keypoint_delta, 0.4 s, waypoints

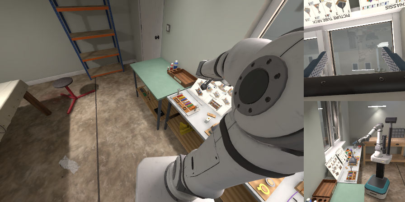R 427 302 452, 88 38 28, -29 -3 96, 110. Base. Camera 772, 0 72 69, 100 0 0

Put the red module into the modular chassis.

R500500500499500498501499499 B515500371
